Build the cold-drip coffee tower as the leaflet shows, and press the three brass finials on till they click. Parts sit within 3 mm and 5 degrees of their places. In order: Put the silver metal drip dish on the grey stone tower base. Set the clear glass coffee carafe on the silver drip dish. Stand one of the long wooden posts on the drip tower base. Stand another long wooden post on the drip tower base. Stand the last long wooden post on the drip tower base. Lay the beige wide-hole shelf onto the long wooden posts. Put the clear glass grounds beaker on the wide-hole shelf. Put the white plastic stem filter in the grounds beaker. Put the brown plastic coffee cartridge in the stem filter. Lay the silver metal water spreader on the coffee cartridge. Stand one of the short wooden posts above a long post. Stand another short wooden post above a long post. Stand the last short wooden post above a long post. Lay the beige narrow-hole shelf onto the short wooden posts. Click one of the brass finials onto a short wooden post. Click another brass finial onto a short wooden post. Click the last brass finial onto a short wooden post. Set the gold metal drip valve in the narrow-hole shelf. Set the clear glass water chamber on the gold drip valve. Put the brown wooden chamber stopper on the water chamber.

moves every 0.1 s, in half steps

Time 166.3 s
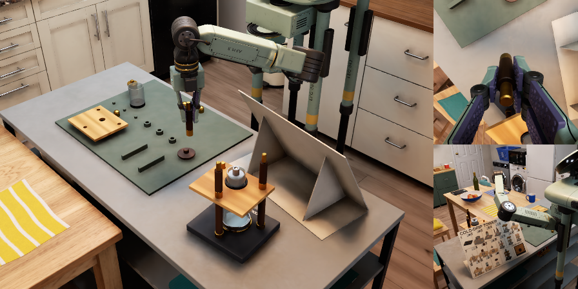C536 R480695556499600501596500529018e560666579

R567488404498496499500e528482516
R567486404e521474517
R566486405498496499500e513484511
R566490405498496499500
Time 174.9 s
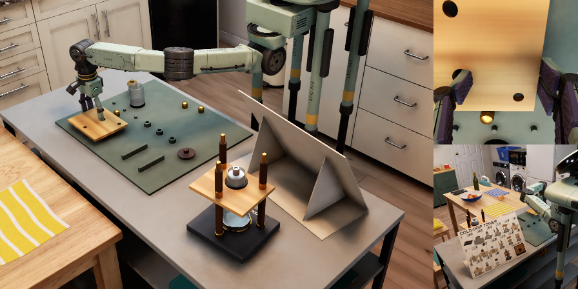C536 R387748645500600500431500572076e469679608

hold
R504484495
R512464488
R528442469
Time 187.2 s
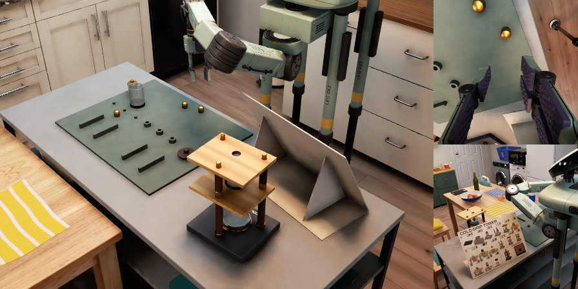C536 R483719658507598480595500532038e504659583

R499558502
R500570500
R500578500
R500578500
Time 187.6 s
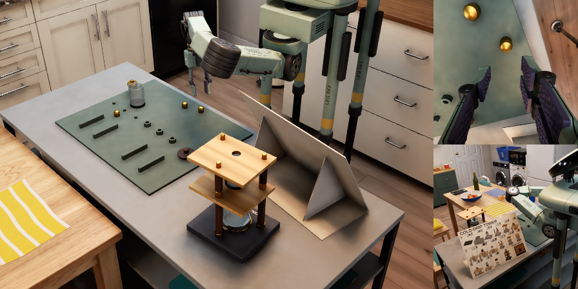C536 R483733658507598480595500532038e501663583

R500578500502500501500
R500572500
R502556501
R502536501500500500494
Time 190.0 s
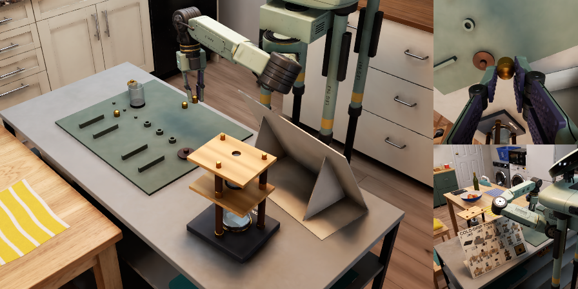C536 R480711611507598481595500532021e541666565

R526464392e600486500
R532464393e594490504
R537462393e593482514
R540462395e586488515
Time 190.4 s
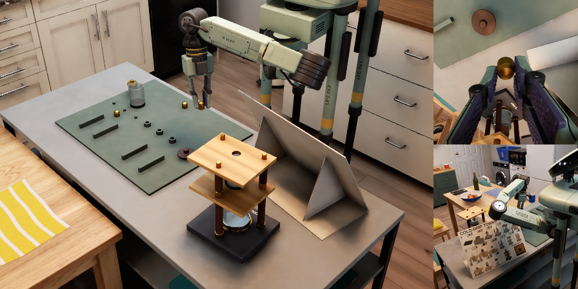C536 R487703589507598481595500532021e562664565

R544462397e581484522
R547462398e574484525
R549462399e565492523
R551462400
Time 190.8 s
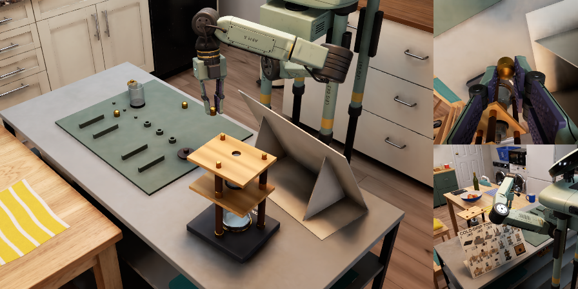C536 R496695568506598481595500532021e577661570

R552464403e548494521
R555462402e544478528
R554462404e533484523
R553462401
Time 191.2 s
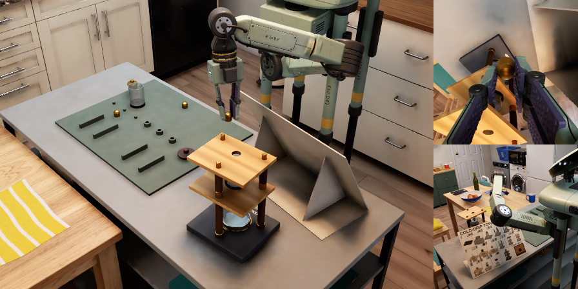C536 R508687548507598481595500532021e586659574

R553464401
R553466401
R551470400
R548478397
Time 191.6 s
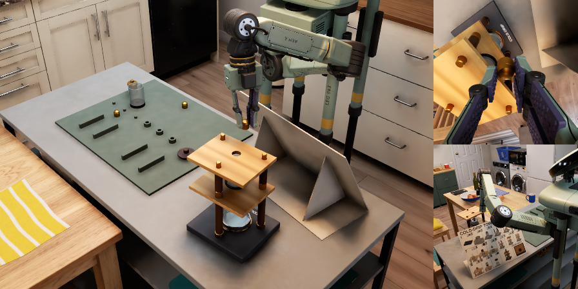C536 R518681528506598481595500532021e588660575

R548486392
R543490394
R538492400496500498500
R527494422
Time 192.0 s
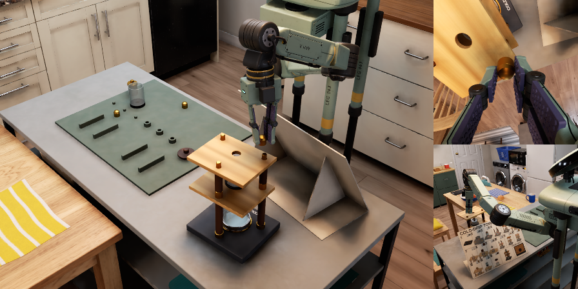C536 R527678507507598481595500532021e583660572

R515498447
R504498473
hold
R498500499
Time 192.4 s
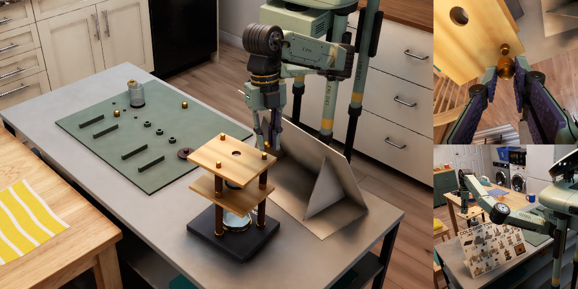C536 R529678502507598480595500532021e580660571

hold
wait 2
R497500501
hold
R497500501
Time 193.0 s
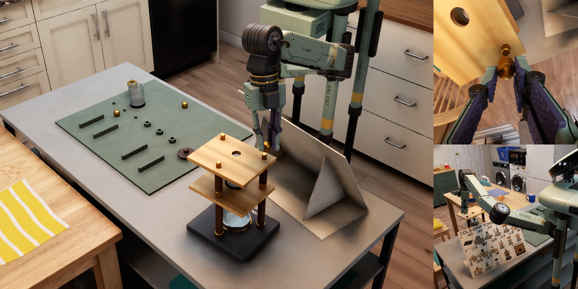C536 R528678502507598480595500532021e580660571

hold
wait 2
R497508505
R497518510
R497524510
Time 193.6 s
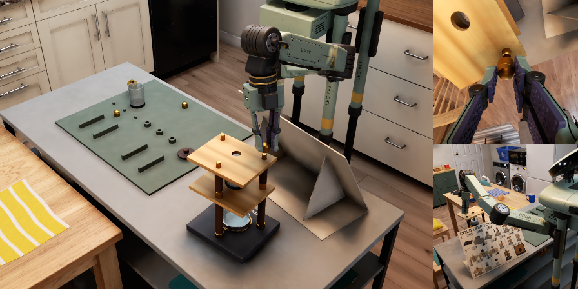C536 R528680503507598480595500532021e581661571

R500522504502500501500
R499520502
R500520500
R500520500
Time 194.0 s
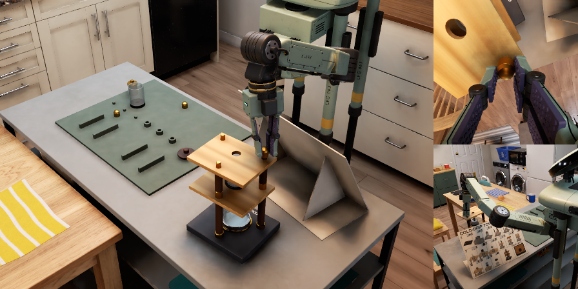C536 R528684503507598481595500532021e583663571

R500520500
R501520498
R499524497
hold
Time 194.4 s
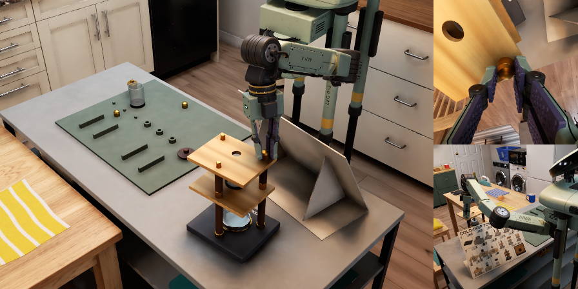C536 R528686503507598480595500532021e584664571

R499522497
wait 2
R499508497
R499496497
R499492497
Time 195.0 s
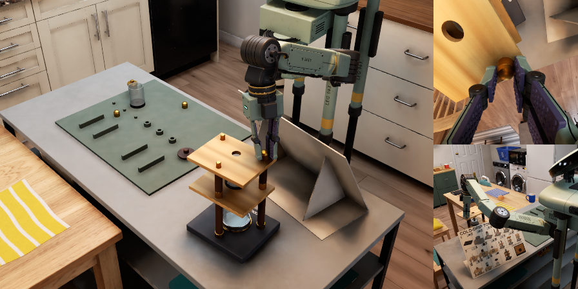C536 R528686503507598481595500532021e584664571

hold
hold
hold
R500502500
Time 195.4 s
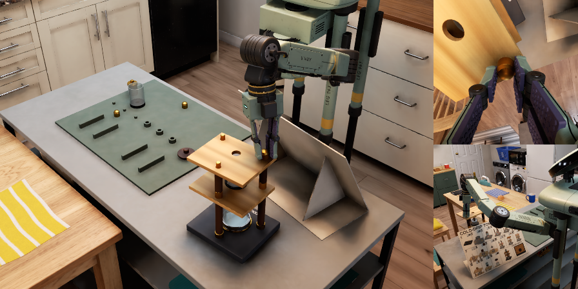C536 R528685503507598481595499532021e583663571

R500504500500500500513
R500504500
R500502500
hold
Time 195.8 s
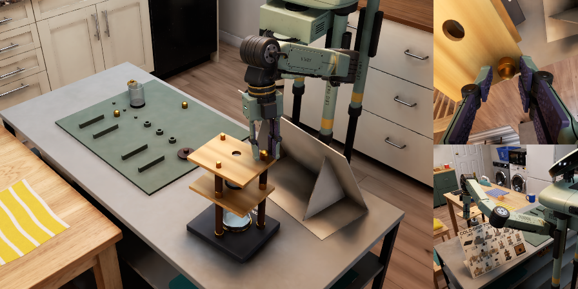C536 R528686503507598481595499532034e583664571

hold
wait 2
R500484500
R499466502500500500504
R495450511
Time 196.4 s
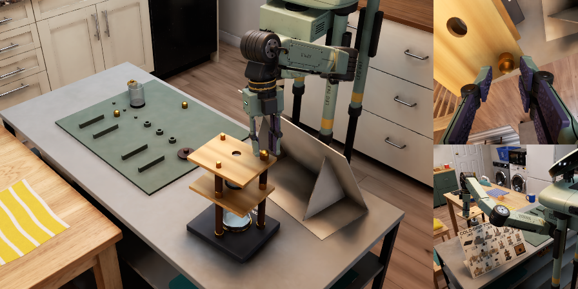C536 R527682503507598481595499532036e582662571

R491450522
R482468547
R469492572
R461510590
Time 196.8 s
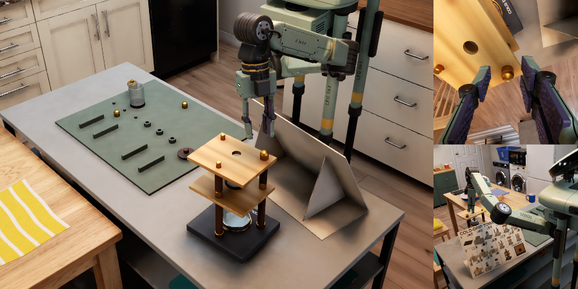C536 R523677515507598480595499532038e583658573

R455518601
R453520602
R450520602
R447520603
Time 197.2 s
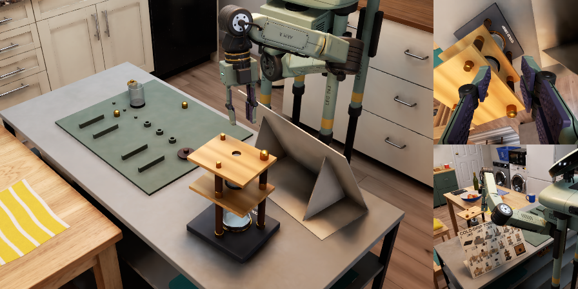C536 R513680535508598480595499532038e586658575

R448520602
R445522602
R445520600
R444520602
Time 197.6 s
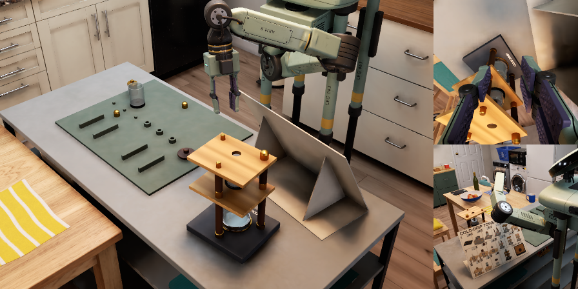C536 R502684556508598480595499532038e583656575

R445520604
R445520604
R446518601
R445520602
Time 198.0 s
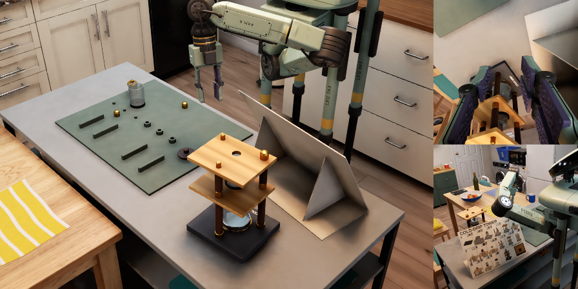C536 R492688577508598480595499532038e575651575

R448520602e433498483
R449520604e424502483
R452520603e417506484
R454520604e413502491
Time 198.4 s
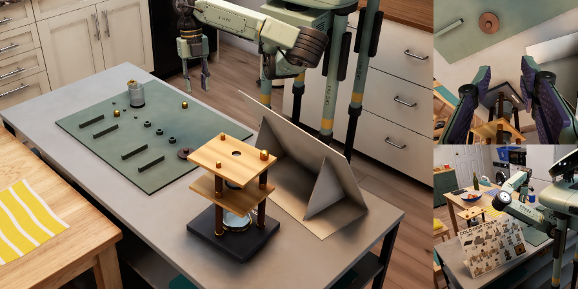C536 R482692598508598480595499532038e559650573

R455520605e405506494
R460520605e402506501
R463520607e397510505
R465520608501500503500e395508515
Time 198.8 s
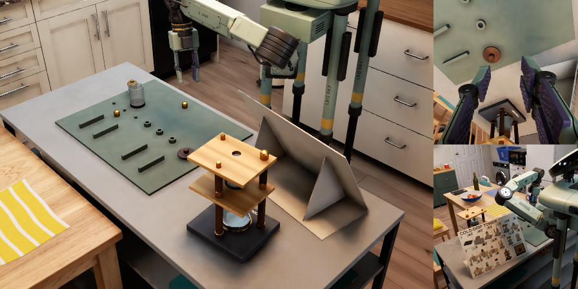C536 R474696620508598480595499532038e539651573

R466520610e389512522
R471518608e394510530
R477520611e392516539
R482524609e398516544
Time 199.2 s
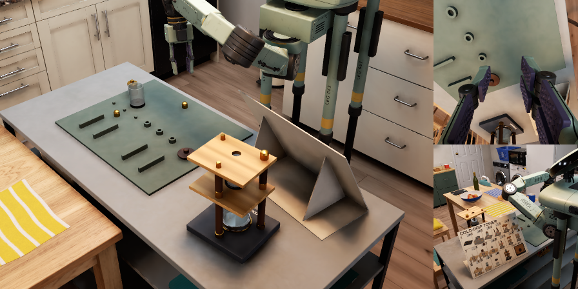C536 R468700643507598480595500532038e517653579

R486534607e410508552
R490552589e419524543
R493574568e426546528
R496594545e442554514
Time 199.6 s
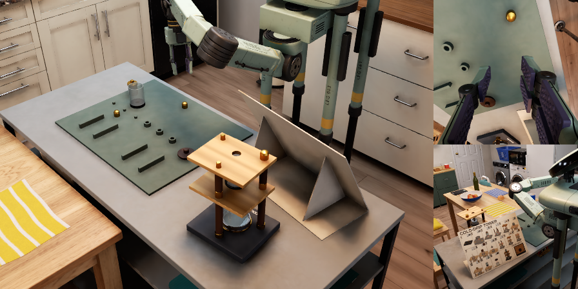C536 R467713660507598480595500532038e499658588

R498606532
R501608525
R500602522
R499576515
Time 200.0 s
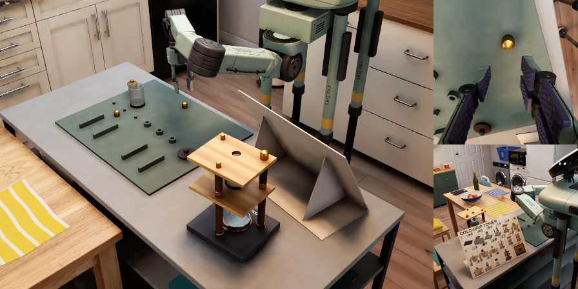C536 R467734665507598480595500532038e490667591

R499550511
R500524504
R501508503
hold
R500500500
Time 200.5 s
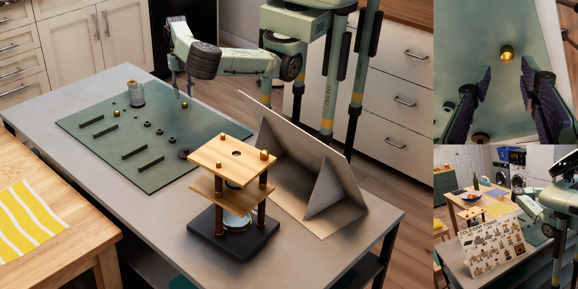C536 R467739666507598480595500532038e488670592

R501502498
R501510498
R503522499
R502536501
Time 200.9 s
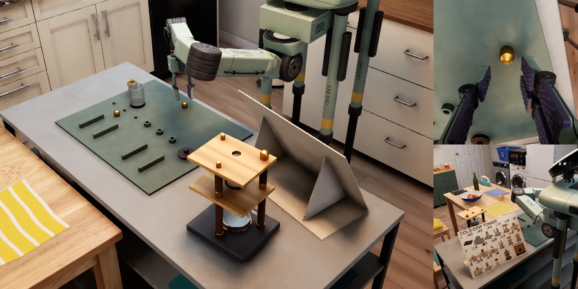C536 R467741666507598480595500532038e488670592

R502544501
R500536500
R500522500500500500494
R500510500
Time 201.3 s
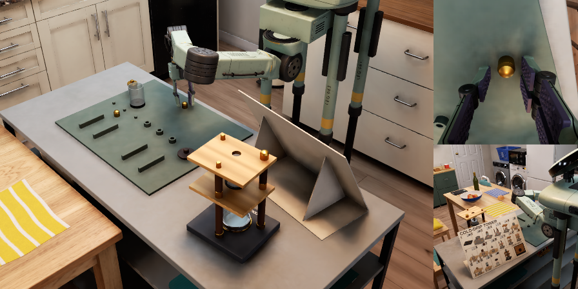C536 R467748666507598480595500532036e487674592

R500506500500500500476
hold
R500502500
hold
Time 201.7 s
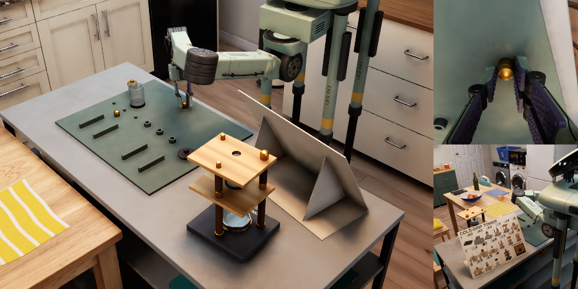C536 R467749666507598480595500532021e486674592

R500502500
hold
hold
R500484496
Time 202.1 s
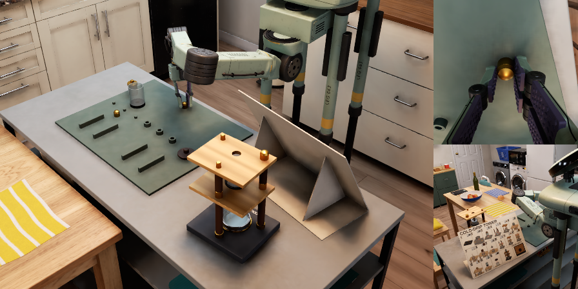C536 R467749666507598480595500532021e486674592

R502464487
R504432478
R506408470
R509394460
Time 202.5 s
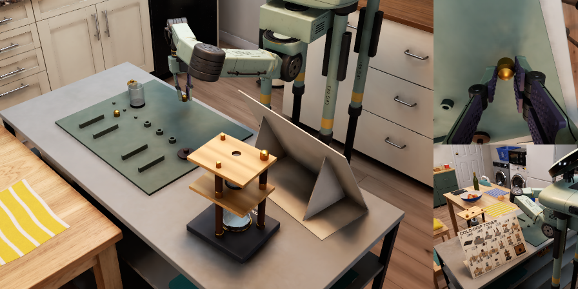C536 R468737662506598481595500532021e492668588

R509394449
R511400436
R512410426e567484459
R514422413
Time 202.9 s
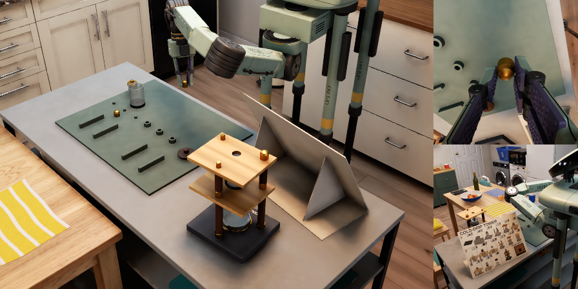C536 R470716650506598481595500532021e506662580

R515434405
R516450394
R516464390e599494462
R517472384e603494466
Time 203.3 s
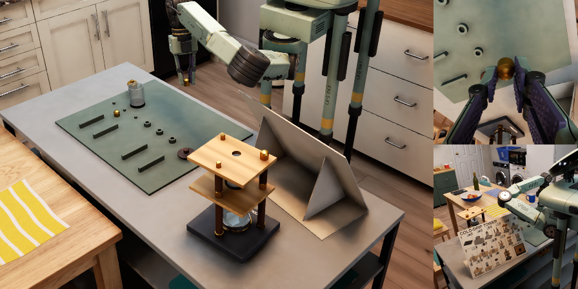C536 R473705629506598481595500532021e523663571

R518470382e605488476
R517472384e597492483
R515472383e588496489
R514472384e583488498
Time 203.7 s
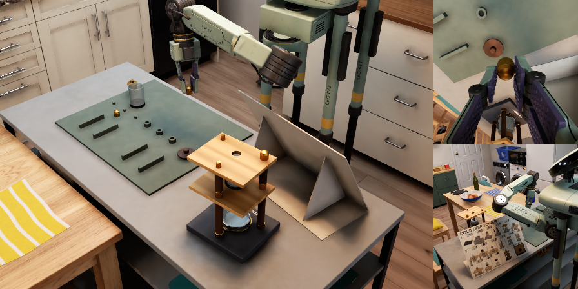C536 R476699605507598481595500532021e543662566

R517472384e575490501
R517472384e562496501
R517472384e558488508
R516474385e548486510
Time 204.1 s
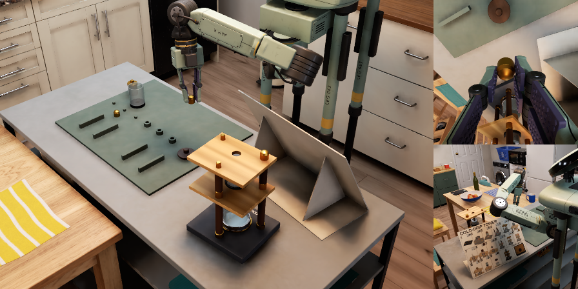C536 R479694581507598481595500532021e557660567

R518472386
R519472384
R518474386
R521472384
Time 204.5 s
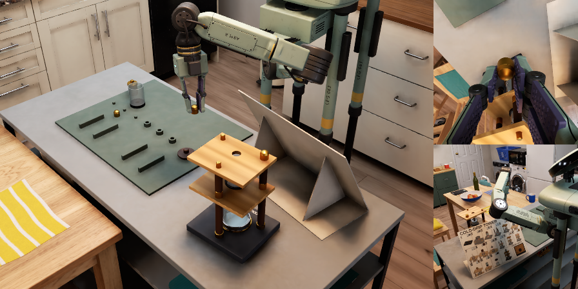C536 R483688558507598481595500532021e563660567

R522474386
R523472384
R525474385
R526474388
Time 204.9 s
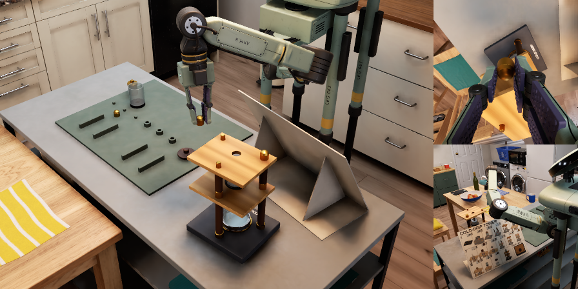C536 R488682535507598482595500532021e563660567

R528478387
R529484385
R532494384
R532500389
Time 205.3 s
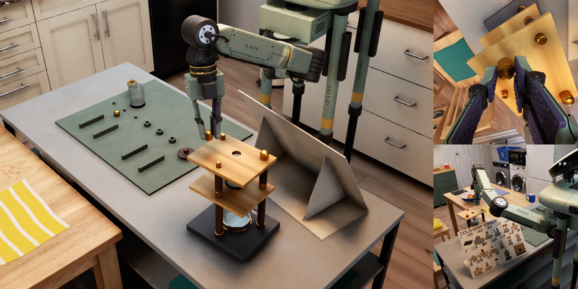C536 R494679512507598482595500532021e558660567

R533502396
R526502419
R518502444
R507502472
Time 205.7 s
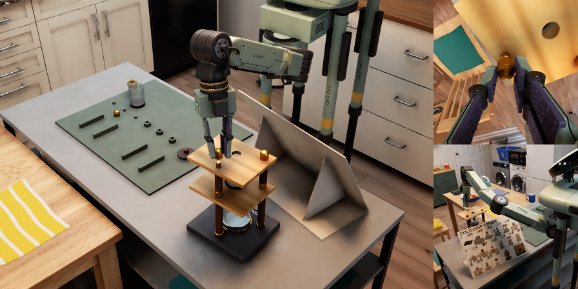C536 R500679495506598481595500532021e550660567

hold
hold
hold
R497508505
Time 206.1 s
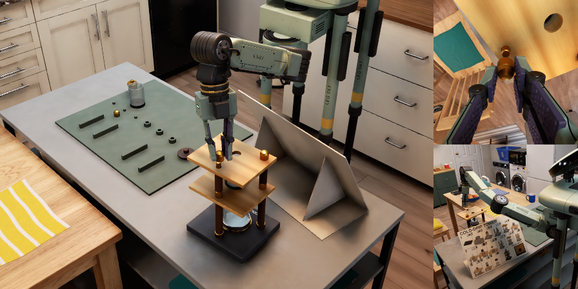C536 R500679493507598480595500532021e549660567

R496514513503500499500
R497518512
R497518505
R499520502
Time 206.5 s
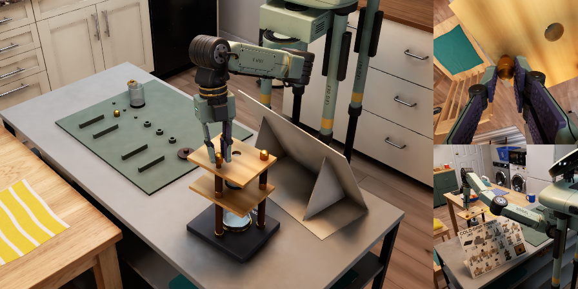C536 R500683495507598481595499532021e552662566

R500520500
R498520499
R498518499
R500518500
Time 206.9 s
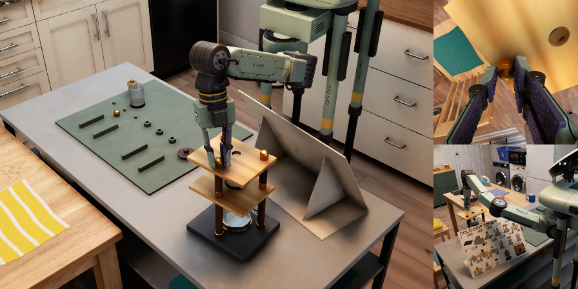C536 R499686495507598481595499532021e553663565

R499524497
R500526496
hold
hold
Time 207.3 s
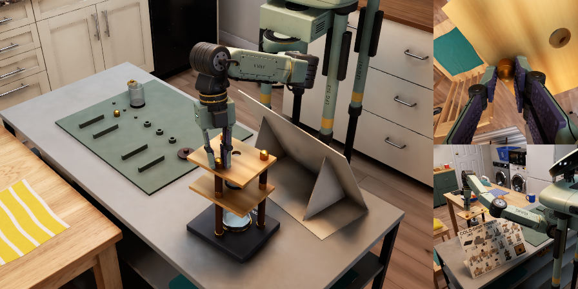C536 R500687495507598481595500532021e554664565

hold
R499506497
R499494497
R499492497
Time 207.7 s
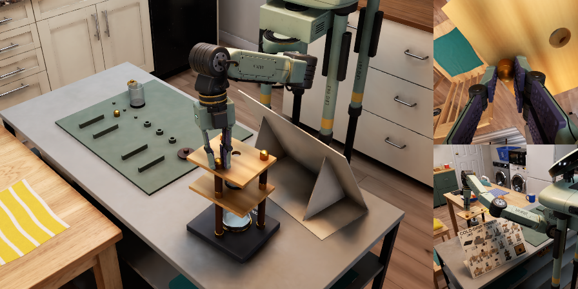C536 R499686495507598482595499532021e553664565

hold
hold
hold
R500500500
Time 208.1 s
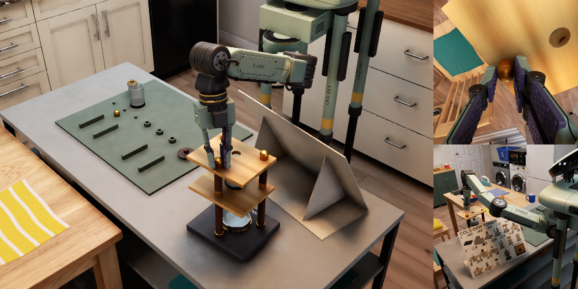C536 R499686495507598481595500532021e553663565

R500504500498500499513
hold
R500502500500500500500
hold
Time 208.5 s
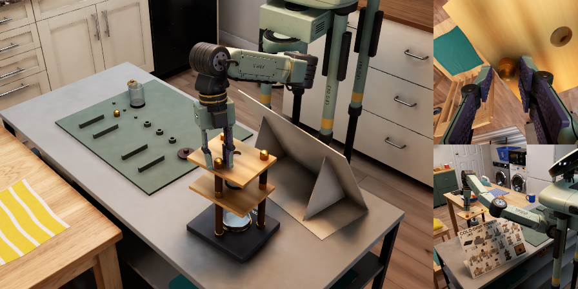C536 R499686495507598481595500532034e554663565

hold
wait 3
R500482500
R499464502500500500504
R495446511500502500500
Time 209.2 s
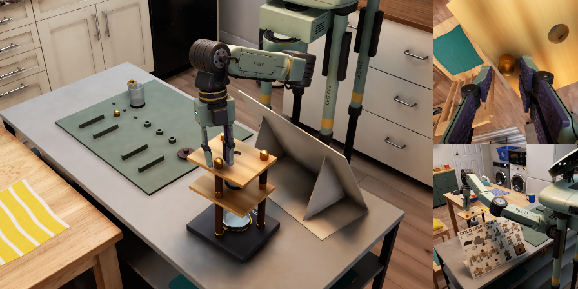C536 R499683495507598481595500532035e552662566

R488448521
R473464542501506498500
R458488564504510497500
R444504582505514498500
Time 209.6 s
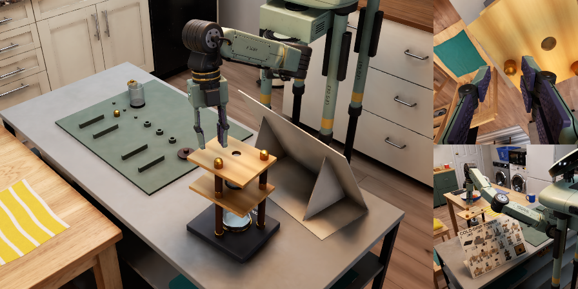C536 R494676503507598482596499528038e550658568

R437510592505516498500
R432512594505516498500
R430514593505514498500
R428514592506514501500
